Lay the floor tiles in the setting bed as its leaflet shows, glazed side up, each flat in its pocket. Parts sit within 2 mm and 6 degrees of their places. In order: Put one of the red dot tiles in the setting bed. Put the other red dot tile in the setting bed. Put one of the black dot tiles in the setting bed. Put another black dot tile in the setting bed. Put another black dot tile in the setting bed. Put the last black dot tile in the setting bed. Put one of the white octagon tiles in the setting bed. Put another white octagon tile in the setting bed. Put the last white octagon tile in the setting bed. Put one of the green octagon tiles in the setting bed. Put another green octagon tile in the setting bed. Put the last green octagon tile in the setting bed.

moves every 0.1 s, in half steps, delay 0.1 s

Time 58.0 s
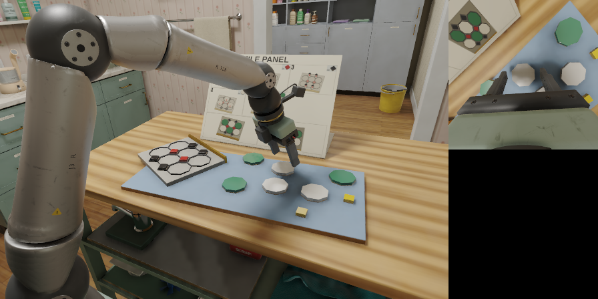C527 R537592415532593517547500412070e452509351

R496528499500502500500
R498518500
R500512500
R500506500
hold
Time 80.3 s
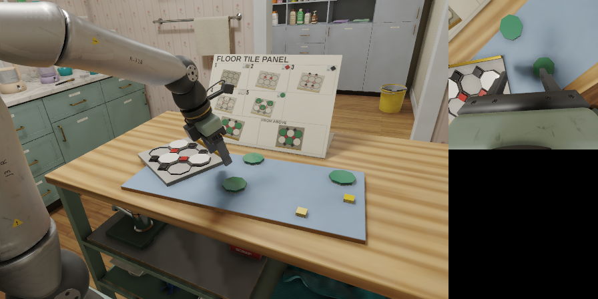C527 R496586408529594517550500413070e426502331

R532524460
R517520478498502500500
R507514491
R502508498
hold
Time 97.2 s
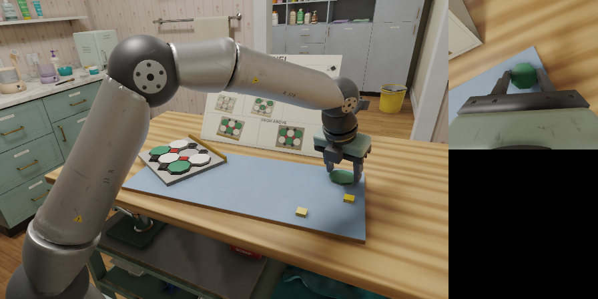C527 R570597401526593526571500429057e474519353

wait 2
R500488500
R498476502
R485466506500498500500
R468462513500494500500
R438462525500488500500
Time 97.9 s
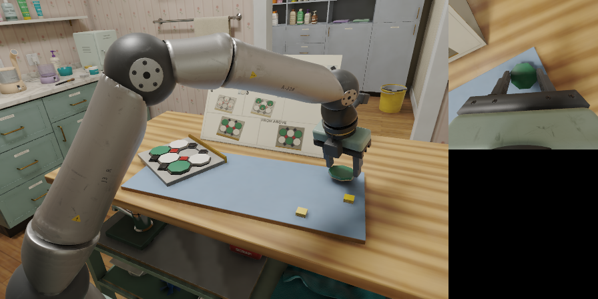C527 R569593402526593526571500429057e472518353

R412468535500484500500
R399476542500482500500
R399482542500482502500
R399488542500482502500
R399492542500482500500
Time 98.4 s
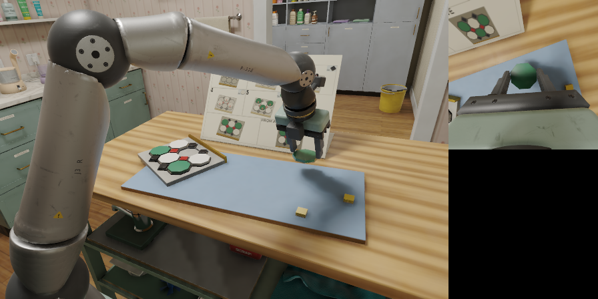C527 R546585411522593530580500440057e457510349

R399494542500482500500
R399496542500482502500
R399498542500482502500
R397498541500482500500
R397500541500482500500
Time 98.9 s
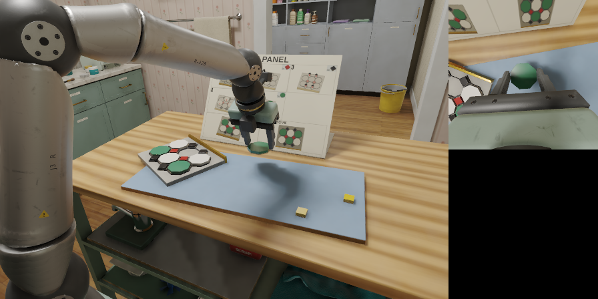C527 R518584423516593533589500455057e443505345

R399504542500482502500
R399506542500482502500
R399506542500482500500
R399510542500482500500
R403514540500482500500
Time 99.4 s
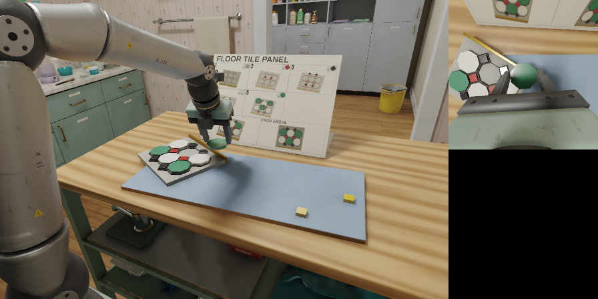C527 R489585434511593535596500471057e434504342

R416516534500484500500
R436516525500488502500
R461516514500494502500
R483512508
R495506503502498500500
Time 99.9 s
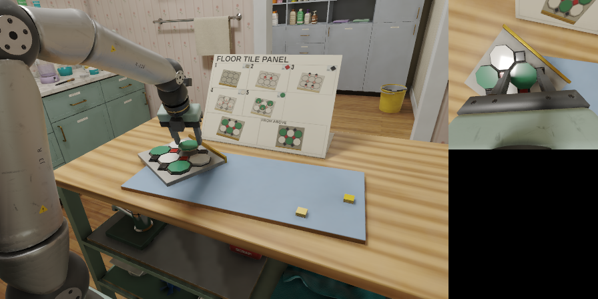C527 R469589442506593536598500483057e432503343

hold
hold
hold
hold
R500508500498500500500
R502516498
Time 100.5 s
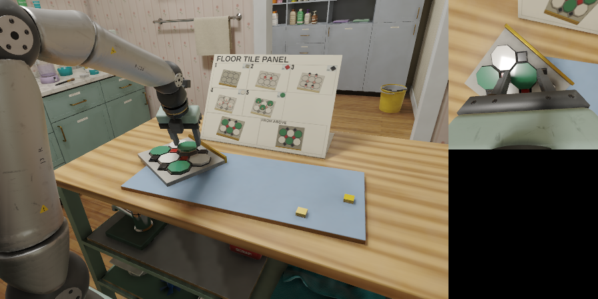C527 R469590442506593536599500483057e432503343

R502516498
R500510500
R500508500
R500506500500500500510
R500502500500500500506
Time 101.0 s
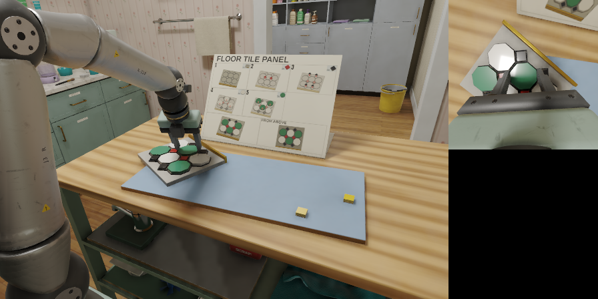C527 R469594442506593536599500484058e433504344

hold
hold
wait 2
R500488500
R500474498500500500540
R499454494500500500540
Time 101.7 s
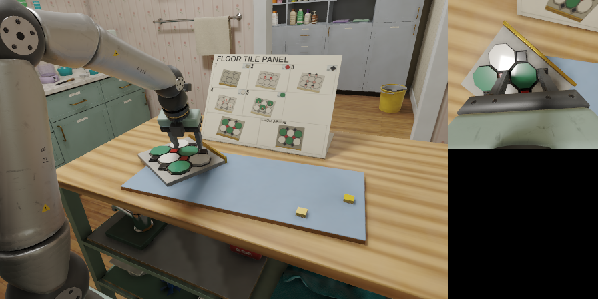C527 R469592442506593536599500484063e433504344

R496436487500500500535
R488420470
R481416453
R476424444
R476440444
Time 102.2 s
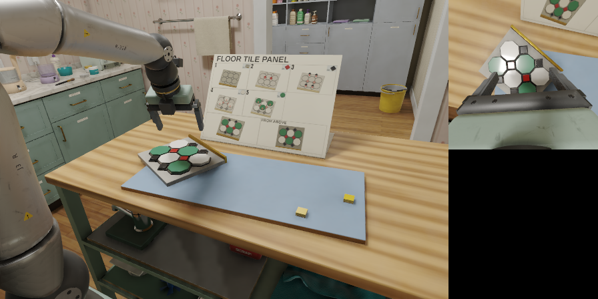C527 R466572434506593536599500484110e426502334

R482462457
R490480474
R498492490
hold
R500500500
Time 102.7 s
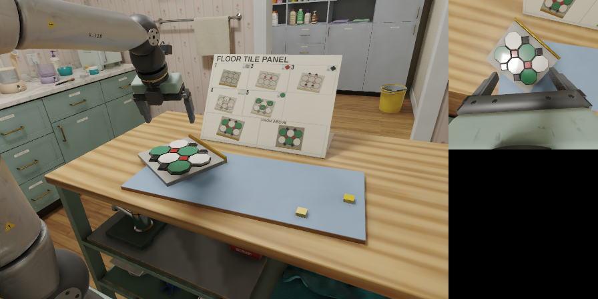C527 R463565426506593536599500484110e419503324

hold
hold
hold
hold
hold
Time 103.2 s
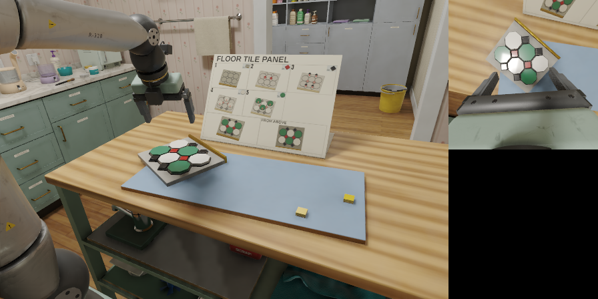C527 R463565426506593536599500484110e419503324

hold
hold
hold
hold
hold
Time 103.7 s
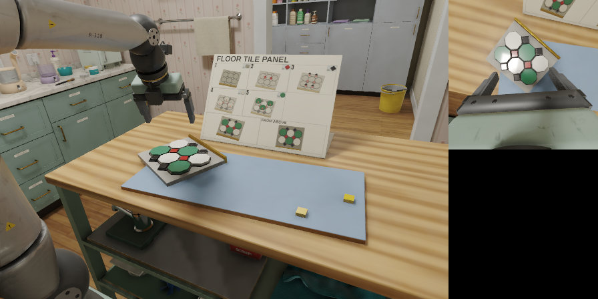C527 R463565426506593536599500484110e419503324

done
